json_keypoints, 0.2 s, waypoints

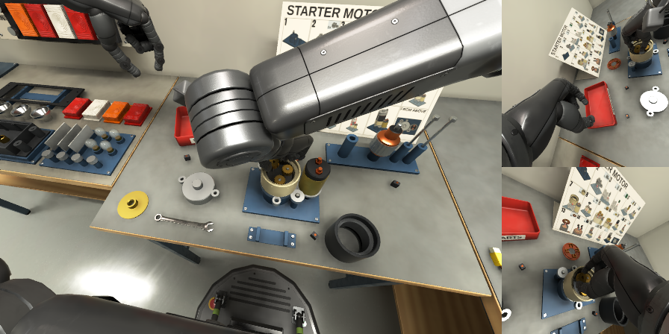R 368 17 945, 3 -2 -100, 86 -51 3, 9, tips 16 29 125, 16 61 126, 7 45 64, -10 42 57, -22 41 52. L 459 279 1064, 0 0 -100, -57 82 0, 14, tips 15 -26 125, 15 -67 125, 6 -44 74, -10 -41 66, -22 -39 60. Base. Camera 138 16 1269, 53 11 -84, 17 -98 -2
{"right": {"points": [364.8, 20.2, 1065.3, 355.5, 24.9, 944.9, 380.4, 10.0, 945.9], "thumb": [15.8, 28.5, 124.9], "index": [15.6, 60.6, 125.6], "middle": [6.9, 44.5, 64.0], "ring": [-9.8, 42.5, 57.3], "little": [-21.6, 41.1, 52.0]}, "left": {"points": [458.4, 279.2, 1183.8, 449.0, 292.8, 1063.7, 468.5, 264.5, 1063.8], "thumb": [14.8, -26.1, 124.6], "index": [15.2, -67.4, 125.2], "middle": [6.2, -43.5, 74.0], "ring": [-10.1, -40.6, 66.1], "little": [-21.6, -39.3, 59.6]}, "base": [0.0, 0.0, 0.000]}

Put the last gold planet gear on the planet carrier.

{"right": {"points": [365.3, 19.3, 1056.4, 359.6, 22.6, 936.1, 376.7, 12.2, 936.7], "thumb": [16.9, 37.5, 122.9], "index": [16.6, 53.2, 123.4], "middle": [6.9, 44.6, 64.0], "ring": [-10.2, 41.9, 57.5], "little": [-21.2, 41.1, 51.9]}, "left": {"points": [458.6, 278.8, 1183.6, 449.3, 292.7, 1063.6, 468.8, 264.4, 1063.7], "thumb": [14.5, -25.7, 124.3], "index": [14.8, -67.2, 125.3], "middle": [6.1, -43.5, 74.1], "ring": [-10.2, -40.5, 66.2], "little": [-21.4, -39.1, 60.0]}}
